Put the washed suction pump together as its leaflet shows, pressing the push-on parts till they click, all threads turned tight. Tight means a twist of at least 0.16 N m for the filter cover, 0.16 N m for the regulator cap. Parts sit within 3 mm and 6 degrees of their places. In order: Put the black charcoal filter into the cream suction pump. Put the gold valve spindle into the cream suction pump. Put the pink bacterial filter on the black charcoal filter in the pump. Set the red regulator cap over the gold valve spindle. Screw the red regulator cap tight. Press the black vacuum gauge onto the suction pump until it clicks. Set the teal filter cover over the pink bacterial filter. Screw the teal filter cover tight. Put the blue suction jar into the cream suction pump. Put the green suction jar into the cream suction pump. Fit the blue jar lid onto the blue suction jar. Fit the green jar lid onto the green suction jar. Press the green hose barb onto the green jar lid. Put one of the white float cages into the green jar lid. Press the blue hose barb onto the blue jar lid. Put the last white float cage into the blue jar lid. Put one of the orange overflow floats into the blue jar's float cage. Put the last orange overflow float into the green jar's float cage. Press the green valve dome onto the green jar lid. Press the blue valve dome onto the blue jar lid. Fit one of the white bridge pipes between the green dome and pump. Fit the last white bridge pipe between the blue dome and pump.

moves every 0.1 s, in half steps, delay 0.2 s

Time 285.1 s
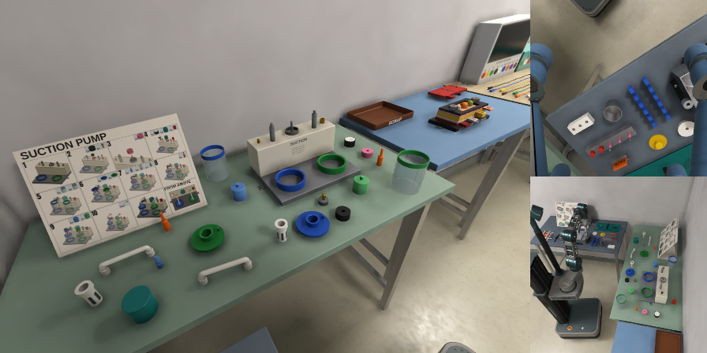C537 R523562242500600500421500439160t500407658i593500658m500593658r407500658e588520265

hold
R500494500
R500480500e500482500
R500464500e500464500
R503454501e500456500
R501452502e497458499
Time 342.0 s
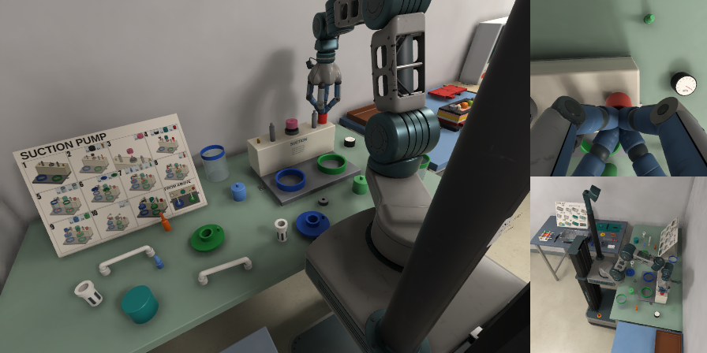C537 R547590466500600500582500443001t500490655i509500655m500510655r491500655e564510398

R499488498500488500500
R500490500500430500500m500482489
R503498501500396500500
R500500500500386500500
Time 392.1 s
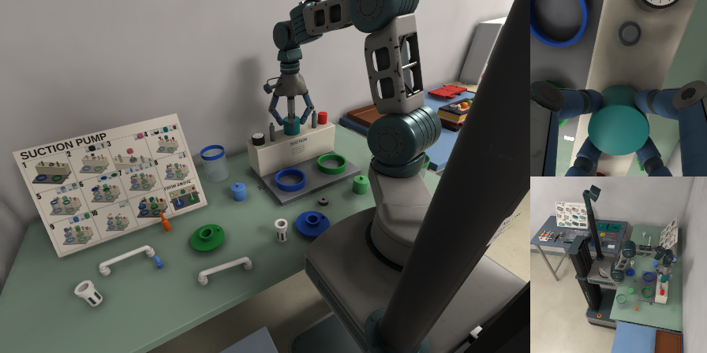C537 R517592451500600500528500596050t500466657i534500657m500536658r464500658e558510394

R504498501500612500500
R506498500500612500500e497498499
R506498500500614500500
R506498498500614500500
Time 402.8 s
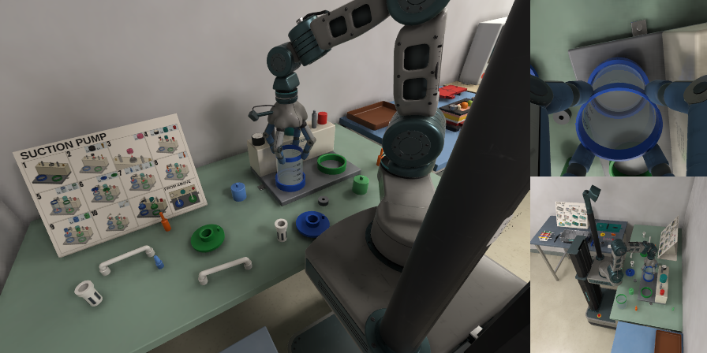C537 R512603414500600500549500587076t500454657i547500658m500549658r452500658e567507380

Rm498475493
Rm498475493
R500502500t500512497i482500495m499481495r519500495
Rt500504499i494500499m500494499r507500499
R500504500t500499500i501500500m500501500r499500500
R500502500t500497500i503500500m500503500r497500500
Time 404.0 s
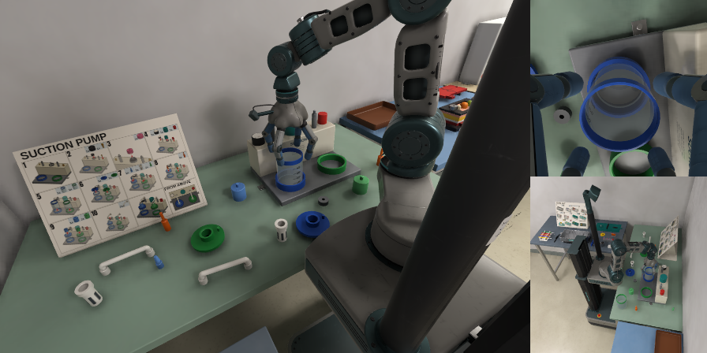C537 R513597414500600500549500587106t500437657i562500658m500563658r437500658e572506377

R616456488
R624470487
R629480488
R629490488
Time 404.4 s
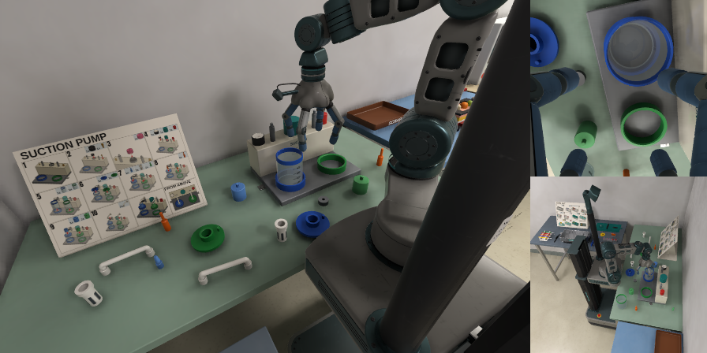C537 R535586412499600500549500587108t500436658i563500658m500563658r437500658e591506364

R628498486
R628508486
R629514488
R629522488e513500441
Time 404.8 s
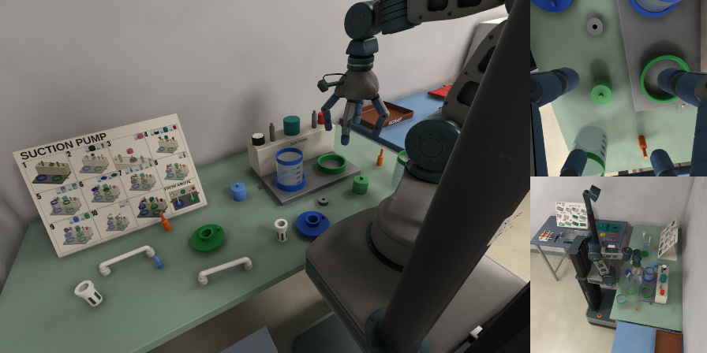C537 R563584409499600500549500587108t500436658i563500658m500563658r437500658e603508347

R624532487e504496455
R616546488e495494472
R602556490e493492490
R570554494
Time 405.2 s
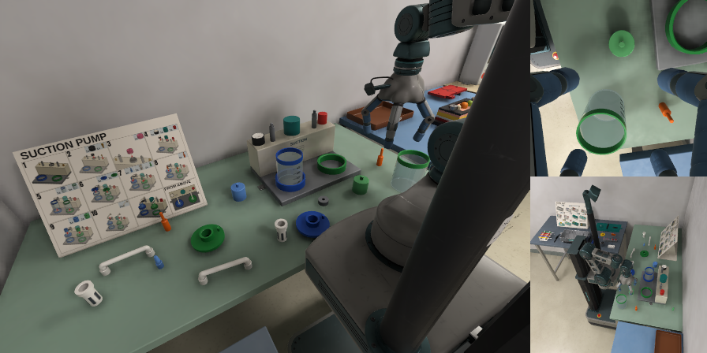C537 R590590406499600500549500587108t500436658i563500658m500563658r437500658e604508337

R537546497
R515528500
hold
hold
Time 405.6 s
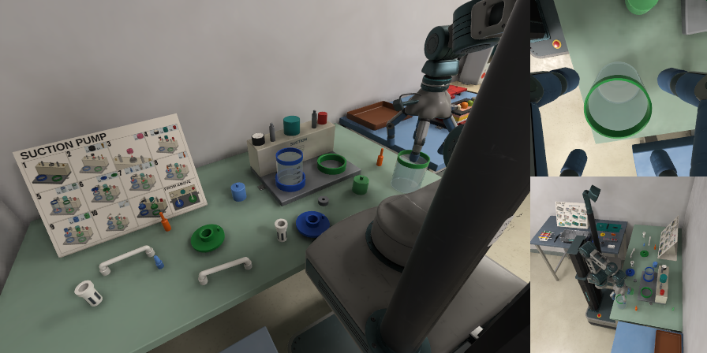C537 R603600405500600499549501587108t500436658i563500658m500563658r437500658e603507339

hold
R499510503t500504500i496500500m500496500r504500500
R501520502e508496512
R501528502i495500500m500495500r504500500e512494517
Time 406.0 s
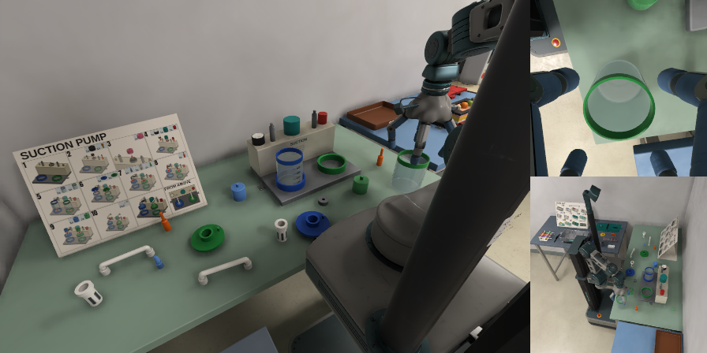C537 R603601405500600500549500587108t500436658i563500658m500563658r437500658e603506339

R500532500t500504500i495500500m500495500r505500500e508496518
R500528500t500504500i495500500m500495500e505496515
R500522500t500504500i495500500m500495500r505500500
R500512500t500505500i495500500m500495500r505500500
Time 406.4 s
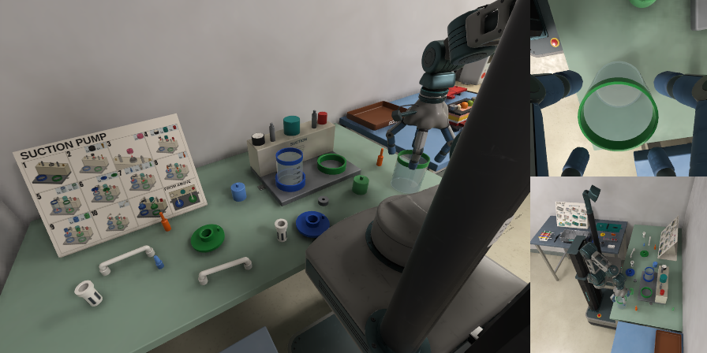C537 R603608405500600500549500587095t500442658i557500658m500557658r443500658e605506343

R500506500t500505500i495500500m500495500r505500500
Rt500505500i495500500m500495500r505500500
Rt500506500i495500500m500495500r505500500
Rt500506500i495500500m500495500r506500500
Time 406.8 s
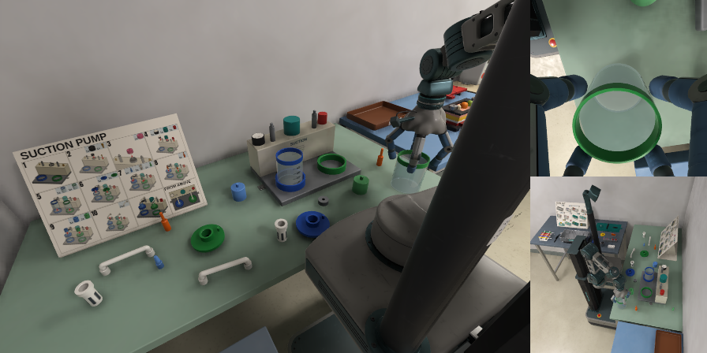C537 R603610405500600500549500587085t500447658i552500658m500552658r447500658e605505345

Rt500501499i499500499m500499499r501500499
Rt500507498i490500498m500490498r510500498
R500496500t500513496i481500495m500481495r519500495
R500482500t500517496i474500493m500474493r526500493
R498466501500496500500
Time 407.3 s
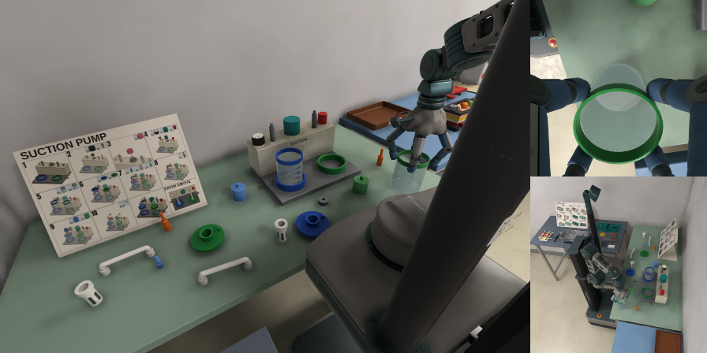C537 R603610405500600500549500587079t500451657i549500657m500549657r450500657e605505344

R491458505500482500500i476500494
R480454511500466500500
R468452517500448500500
R457452522500432500500
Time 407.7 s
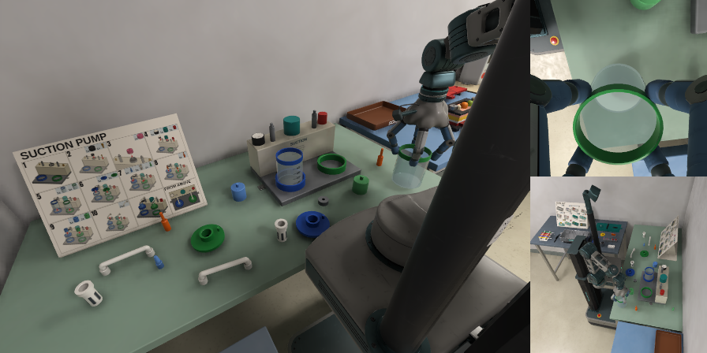C537 R602602406500600500541500591078t500451657i548500657m500548657r451500657e605506341

R452460526500424500500
R450466527498422501500
R452472526498422501500
R452478526500420500500
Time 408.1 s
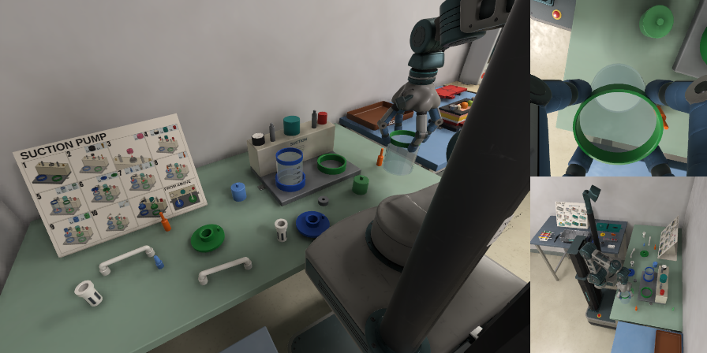C537 R591592411500600500483500599078t500451657i548500657m500548657r451500657e604506344

R452480526500418500500
R451482524500418500500
R452486526500418500500
R452490526500418500500
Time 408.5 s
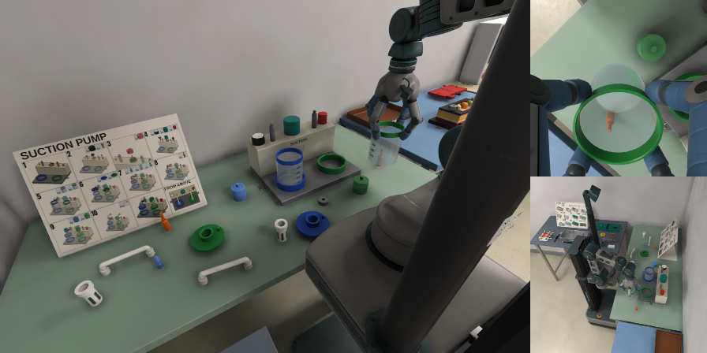C537 R582588416500600500435500576078t500451657i548500657m500548657r451500657e602505350

R450492527500420500500
R449494525501420502500
R447500525501418502500
R448504527500420500500
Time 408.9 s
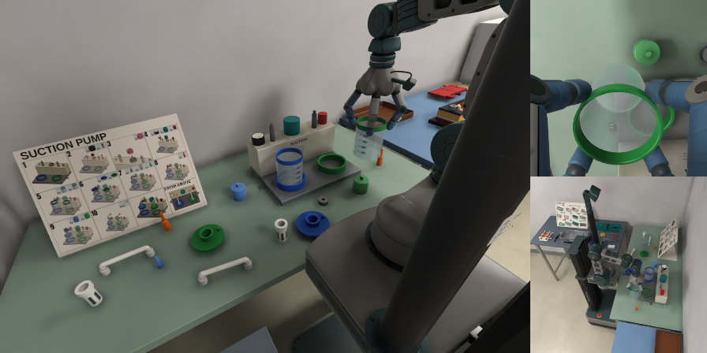C537 R571586422500600500403500524078t500451657i548500657m500548657r451500657e598505358

R447510530500422500500
R445518530501422502500
R446528528503428501500
R453536524502436499500
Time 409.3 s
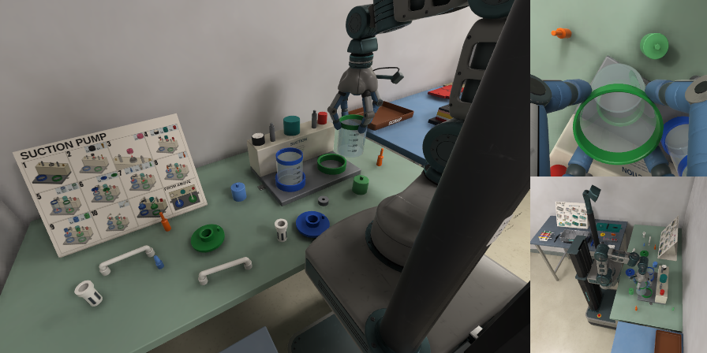C537 R559587428500600499407500464078t500451657i548500657m500548657r451500657e592506368

R468538517500452500500
R484532509500470500500
R494518502503486501500e500510506
Re506506498
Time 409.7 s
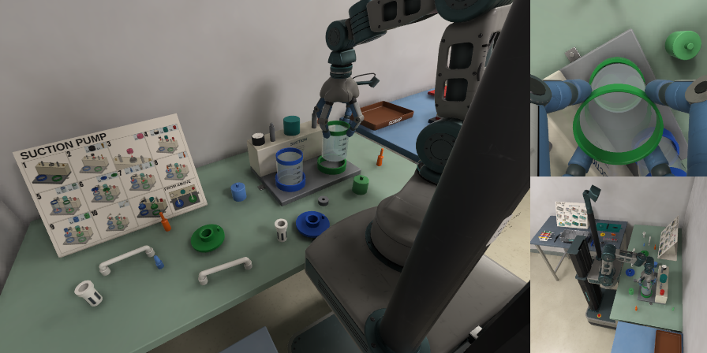C537 R551595433500600499430500429078t500451657i548500657m500548657r451500657e586507376

hold
hold
hold
R502498499500500500500
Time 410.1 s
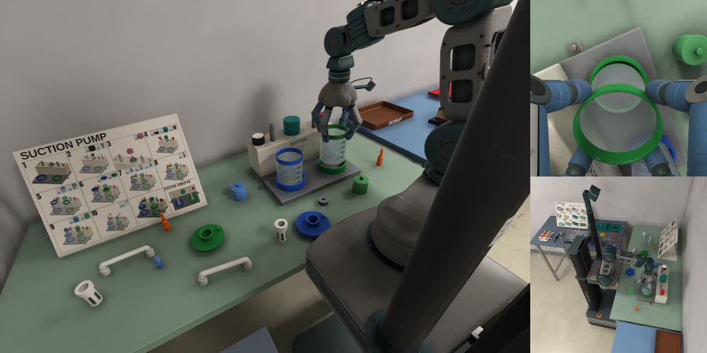C537 R550596433500600500433500426078t500451657i548500657m500548657r451500657e587508375

R500502500
R499510498
R501518496
R501522497
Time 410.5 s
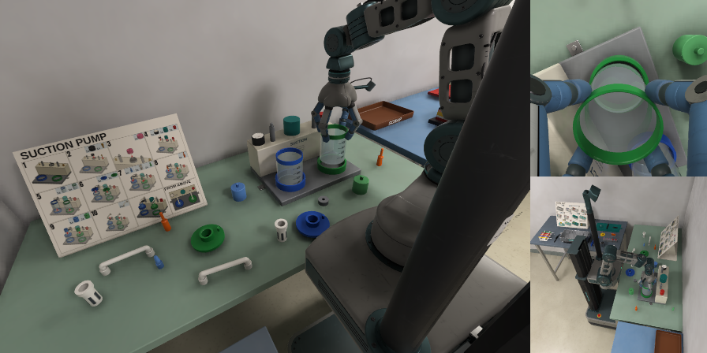C537 R550597433500600500433500426078t500451657i548500657m500548657r451500657e587508375

R502526499
R500530500
R500524500
R500510500
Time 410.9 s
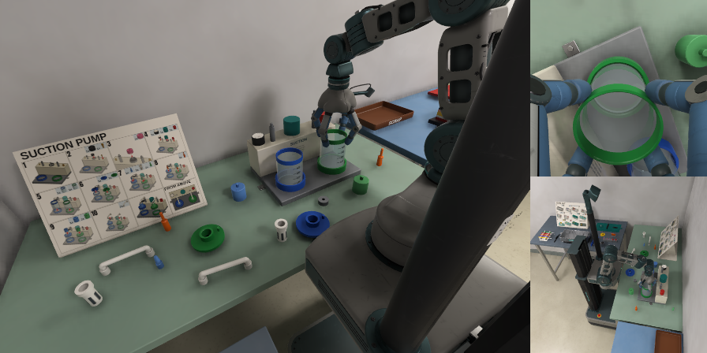C537 R550602433500600500433500426078t500451657i548500657m500548657r451500657e586509377

hold
hold
R500502500t500508499i488500498m500487498r513500498
Rt500499500i501500500m500499500r501500500
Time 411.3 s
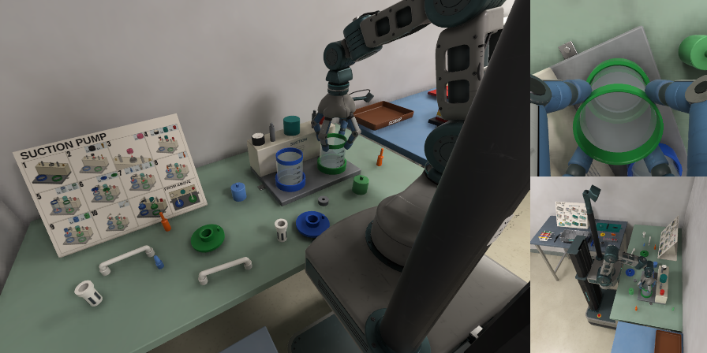C537 R550605433500600500433500426078t500451657i548500657m500548657r451500657e586509377

Rt500498500i502500500m500502500r498500500
R500496500t500496500i504500500m500504500r496500500
R500478500t500496500i504500500m500504500r496500500
R499456496
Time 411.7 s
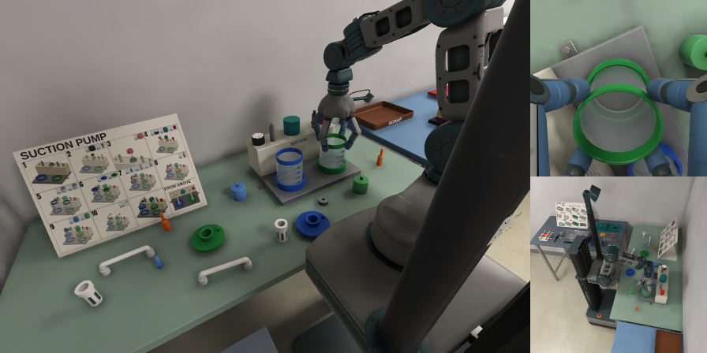C537 R550605433500600500433500426083t500448657i551500657m500551657r448500657e586509377

R490442474500496500500i503500500m500503500
R479440448500492500500
R465456419499488498500
R456478396497484499500
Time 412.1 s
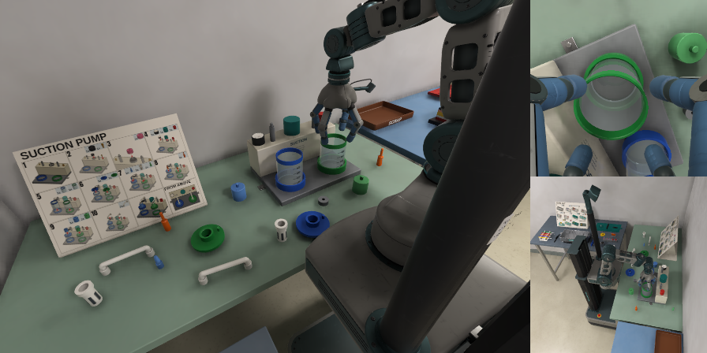C537 R547592425500600501436501423089t500445657i554500657m500554657r446500657e589507371

R451502388498482501500
R452522385498480501500
R454540389498480501500
R455550393498480501500
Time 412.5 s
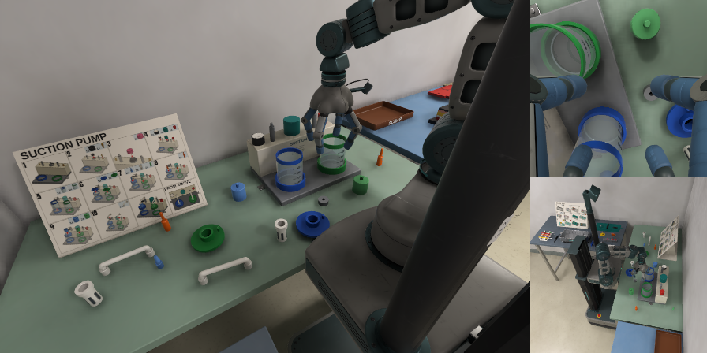C537 R538593404500600501445501416090t500445657i555500657m500555657r446500657e594505363

R456558396498480501500
R459566400498480501500e463502510
R462576407498482501500
R467578418498486501500
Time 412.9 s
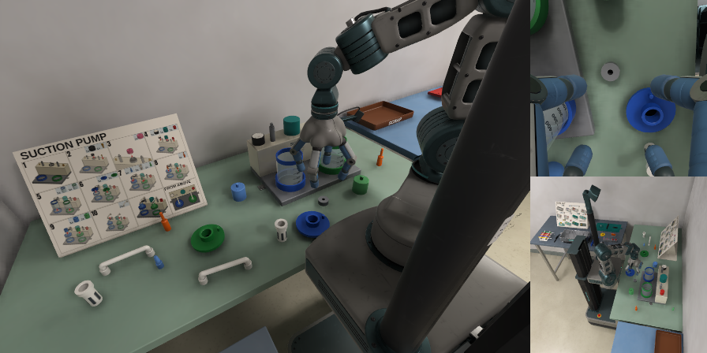C537 R529605382500600501458501409090t500445657i555500657m500555657r446500657e590505365

R478568444498490501500
R488550470496494501500
R496528487
hold
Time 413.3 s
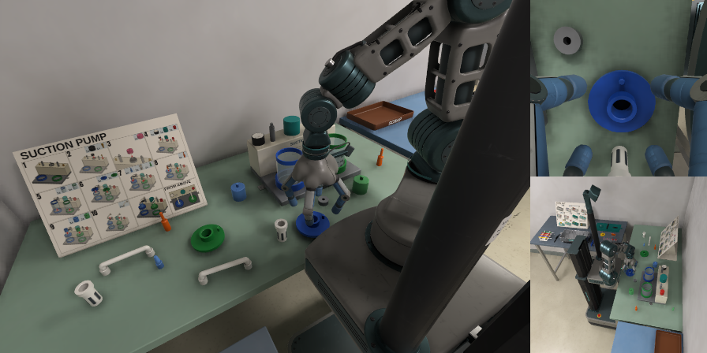C537 R524620368501600500465500406090t500445657i555500657m500555657r446500657e578506366

hold
hold
R501516502t500506500i494500500m500494500r506500500
R499530503t500512500i488500500m500488500r512500500
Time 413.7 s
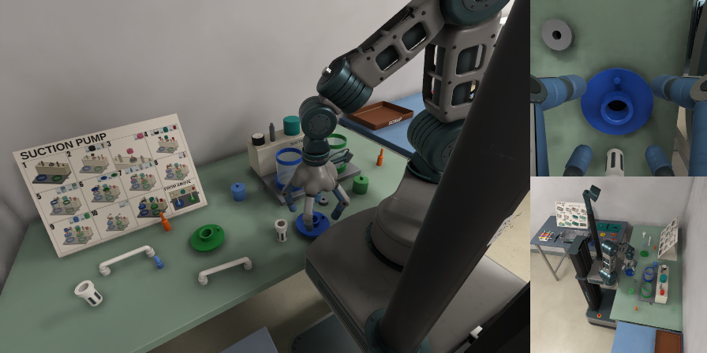C537 R523620368500600500465500406090t500445657i555500657m500555657r446500657e577507366

R498536501t500512500i488500500m500488500r512500500
R500532500t500512500i488500500m500488500r512500500
R500520500t500512500i488500500m500488500r512500500
Rt500512500i488500500m500488500r512500500
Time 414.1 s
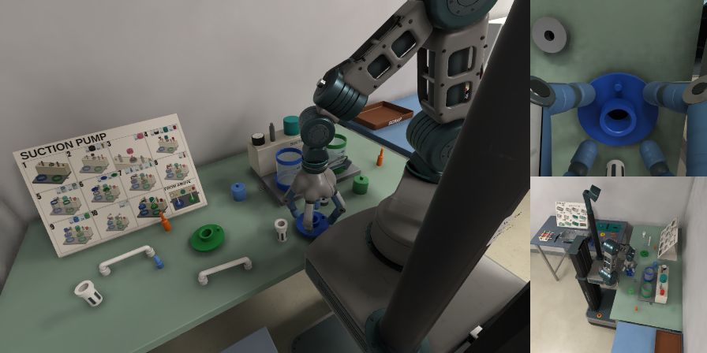C537 R523627369500600500465500406064t500459657i542500657m500542657r458500658e571508367

Rt500512500i488500500m500488500r512500500
Rt500512500i488500500m500488500r512500500
Rt500503499i494500498m500494498r506500498
Rt500508496i486500494m500486494r514500494
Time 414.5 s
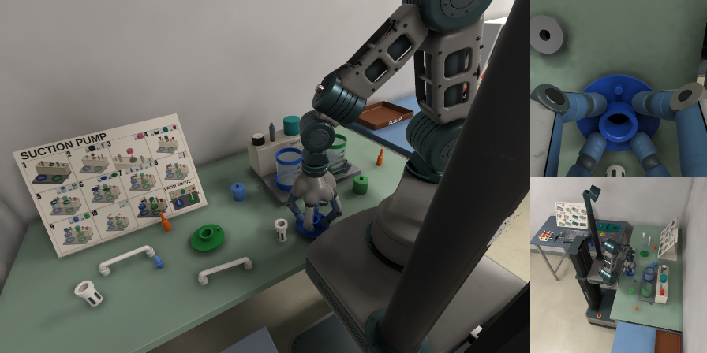C537 R523628369500600500465500406035t500474658i528500658m500528658r472500658e571508367

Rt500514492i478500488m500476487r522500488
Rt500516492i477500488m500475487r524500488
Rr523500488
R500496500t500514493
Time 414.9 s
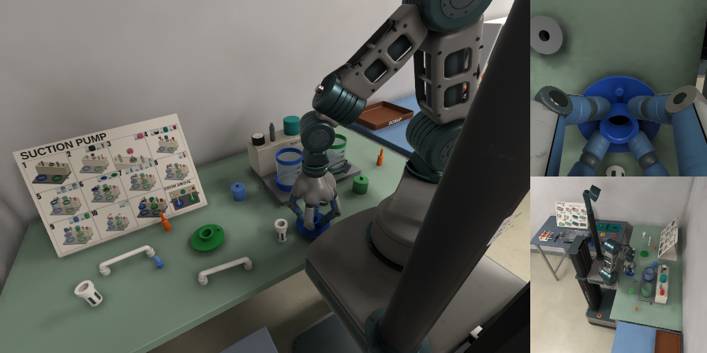C537 R523628369500600500465500406030t500476656i525500656m500526656r475500656e571508367

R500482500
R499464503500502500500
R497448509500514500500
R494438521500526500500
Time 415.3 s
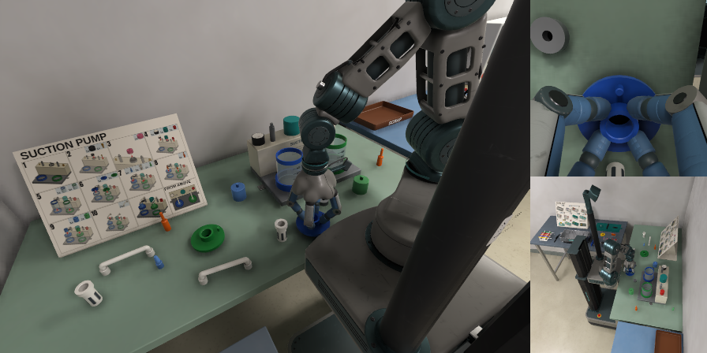C537 R523624369500600500465500406030t500476656i525500656m500526656r475500656e574507367

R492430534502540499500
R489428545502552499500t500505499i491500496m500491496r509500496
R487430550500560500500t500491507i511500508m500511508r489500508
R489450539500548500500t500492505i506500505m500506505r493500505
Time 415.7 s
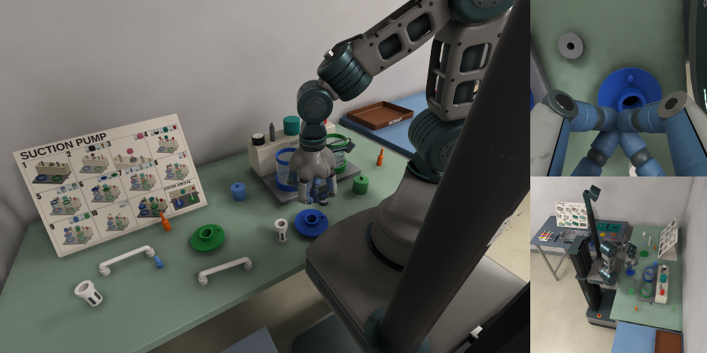C537 R521607377500600500436500423004t500488651i510500650m500511650r490500650e582506367

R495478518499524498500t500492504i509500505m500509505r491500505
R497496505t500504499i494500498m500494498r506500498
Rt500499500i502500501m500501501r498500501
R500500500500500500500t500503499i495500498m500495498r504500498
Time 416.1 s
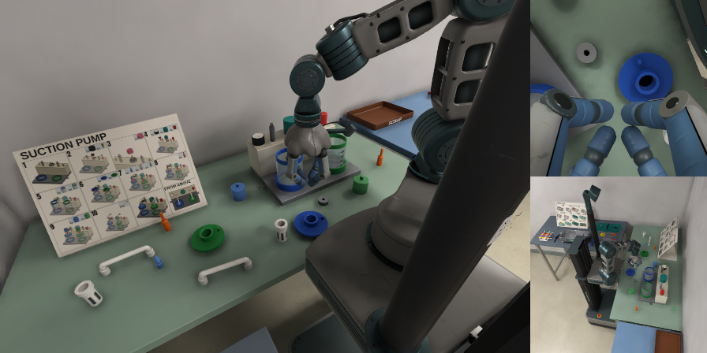C537 R520603381500600500424500435017t500480656i517500655m500517655r483500655e584506367

R503510491500510500500t500498500i502500500m500502500r498500500
R504522480500524500500t500490501i512500502m500512502r488500502
R503534472500544500500t500482502i522500503m500521503r479500503
R504544465500564500500t500484502i520500503m500520503r480500503e485500505
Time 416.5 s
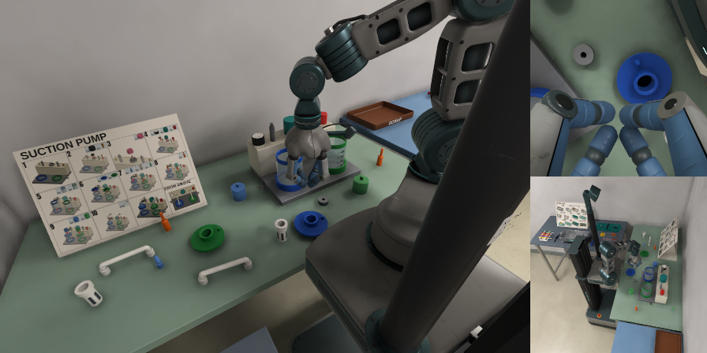C537 R521605379500600500419500442020t500479656i518500655m500518655r482500655e583506367

R505550465500574500500e480500509
R504550467500574500500
R504544473500558500500r498500500
R503534482501538502500t500499500m500501500
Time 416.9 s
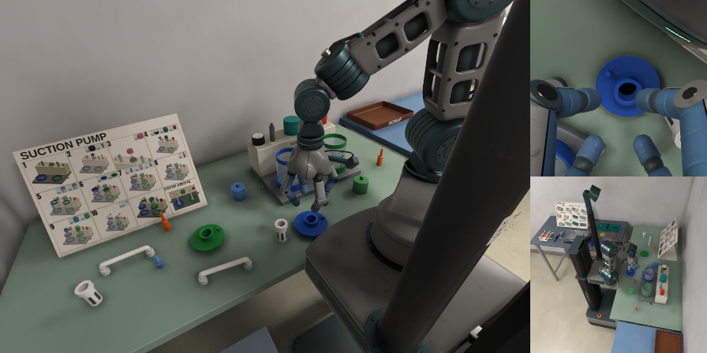C537 R522617370501600500400501495055t500463658i537500657m500537658r463500657e578506367

R502522493499520503500
hold
hold
R498498501500500500500
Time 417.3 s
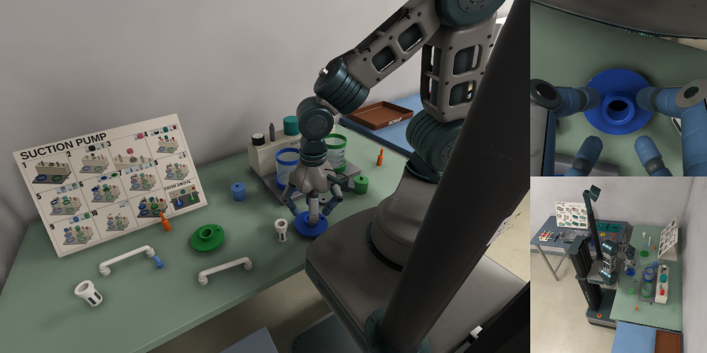C537 R522621369500600500400500508056t500462658i537500658m500538658r462500657e576507367

hold
hold
R493496511500508500500
R484490522500520500500
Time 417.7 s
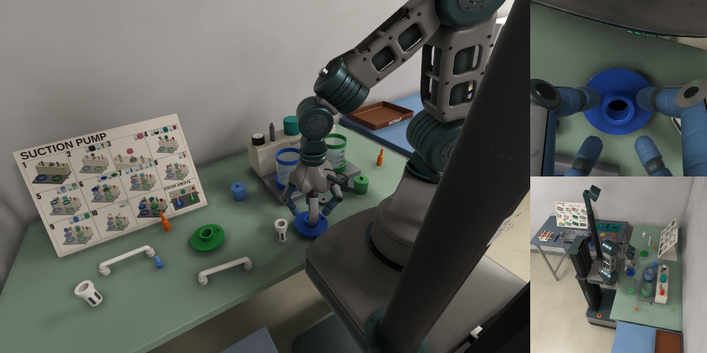C537 R522620369500600500400500508056t500462658i537500658m500538658r462500657e576507367

R476482535500538500500
R467472542500554500500e487500517
R474460536500566500500
R484450522500572500500
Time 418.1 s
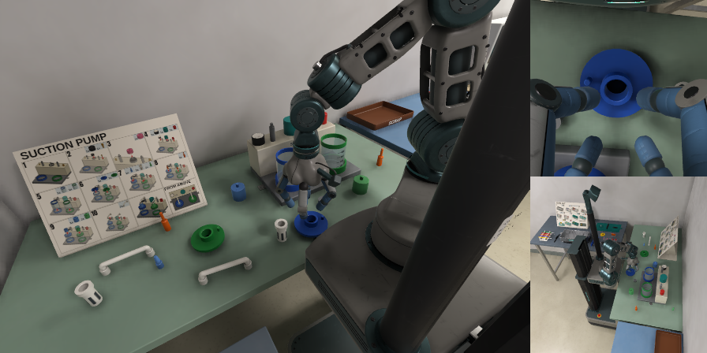C537 R517616376500600500406500535056t500462658i537500658m500538658r462500657e574507369

R504452499500576500500
R517464476500576500500
R524492465500576500500
R529520461500574500500e515496501
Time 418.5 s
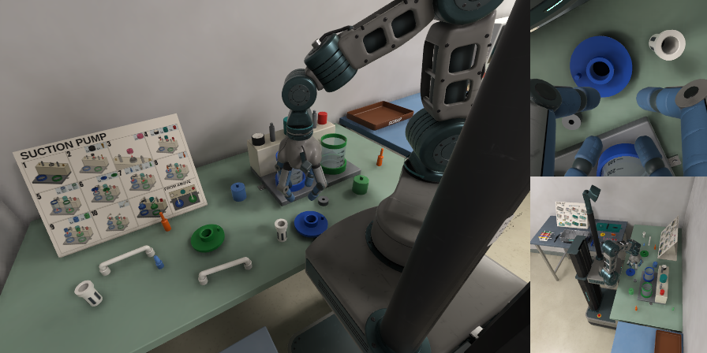C537 R517607376500600500439500579056t500462658i537500658m500538658r462500657e579506368

R523542467499570498500
R513556481499564498500
R509552489500550500500
R504540494500532500500
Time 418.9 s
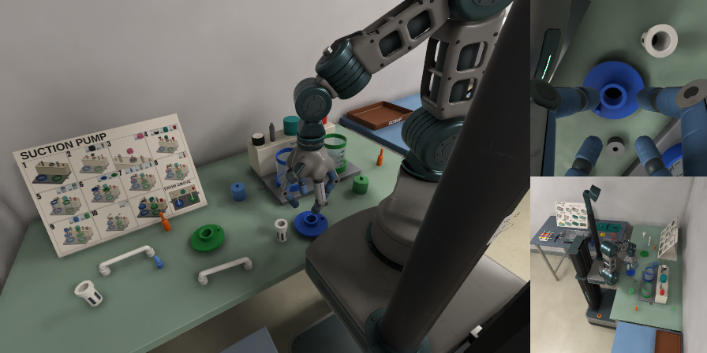C537 R521615370500600500487500599056t500462658i537500658m500538658r462500657e579506368

R500524500498516501500
R500508500
hold
hold
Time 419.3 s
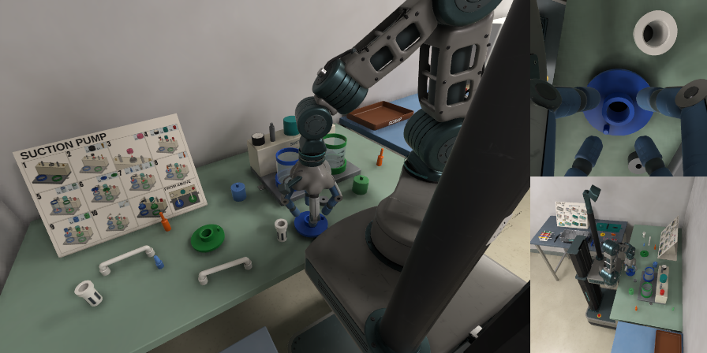C537 R522620369500600500503500600056t500462658i537500658m500538658r462500657e575507367

R485494513500490500500
R473486528500478500500
R464474539500460500500
R462462539500444500500
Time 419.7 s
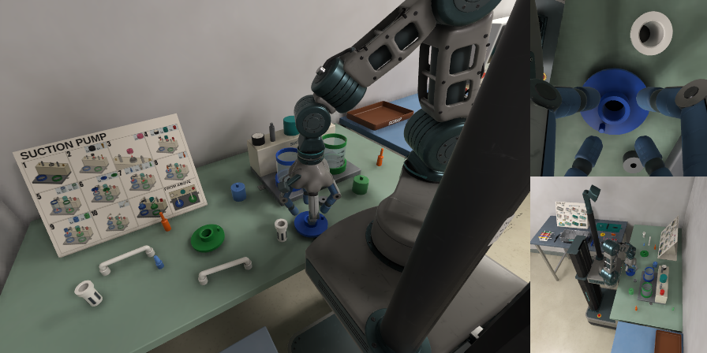C537 R519619372500600500495500600056t500462658i537500658m500538658r462500657e574507368

R478450524500438500500
R500446500503436501500
R524468476503434501500
R536498463500434500500
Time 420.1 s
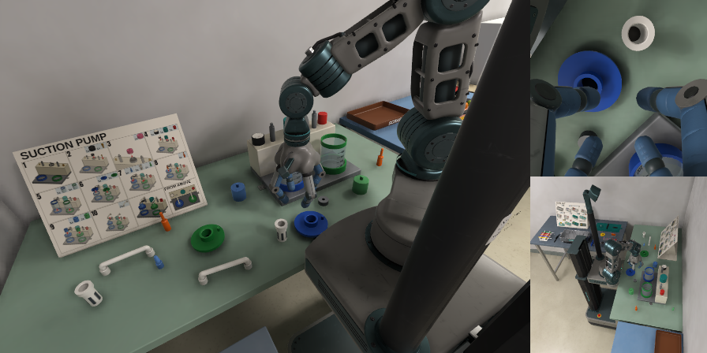C537 R515609377500600500452500588056t500462658i537500658m500538658r462500657e576506370

R531534467499436498500
R524558476499442498500
R512558486500458500500
R504542494500474500500
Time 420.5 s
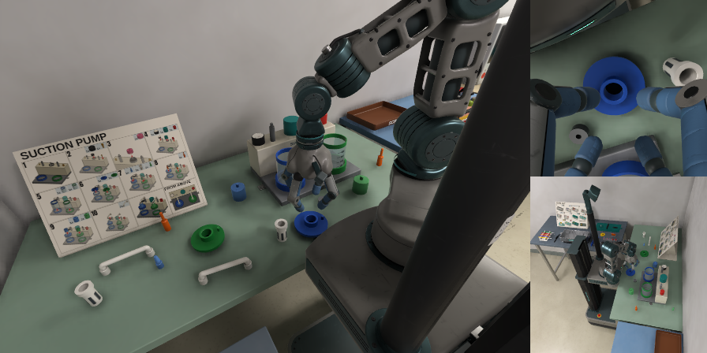C537 R522616369500600500415500553056t500462658i537500658m500538658r462500657e578505370

R502522499500488500500
hold
hold
hold
